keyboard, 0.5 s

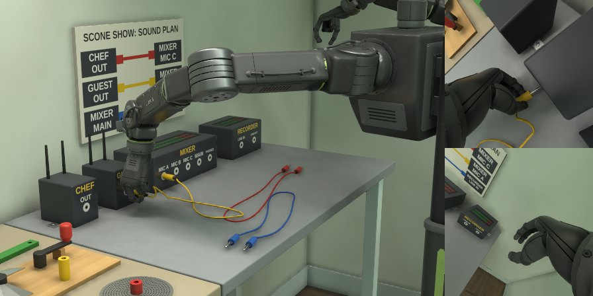R 318 174 2042, -15 98 9, -83 -17 53, 25, tips 13 21 104, 20 58 105, 6 59 105, -8 34 55, -18 33 50. L -201 491 1497, 21 84 49, 44 -53 73, 10, tips 12 -26 104, 20 -48 106, 4 -49 105, -8 -34 48, -18 -34 44. Base. Camera 533, 0 25 97, 100 1 0

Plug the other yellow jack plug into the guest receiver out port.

L> a10 r2 w10 k1 e2 l1 x10 thumb 4 -24 -18 index -3 14 -8 middle -1 13 -8 ring 0 -2 -1 little 0 -1 -1
